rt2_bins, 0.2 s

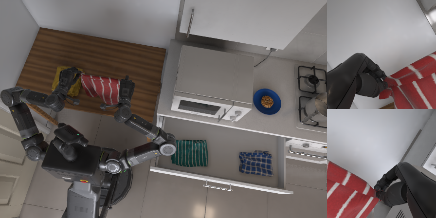R 474 -222 1260, 70 12 -71, 71 -3 70, 0, tips 12 39 124, 24 49 125, 5 55 126, -10 43 56, -22 42 51. L 479 38 1262, 70 -15 -70, -71 0 -70, 0, tips 14 -38 124, 21 -53 126, 3 -52 126, -13 -47 122, -28 -49 109. Base. Camera -76 -457 2441, 34 0 -94, 14 -99 5

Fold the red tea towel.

0 143 128 118 127 131 128 255 128 128 128 128 128 128 128 128 128 128 128 128 128 128 128 142 128 118 129 132 127 255 128 128 128 128 128 128 128 128 128 128 128 128 128 128 128 128 128 128
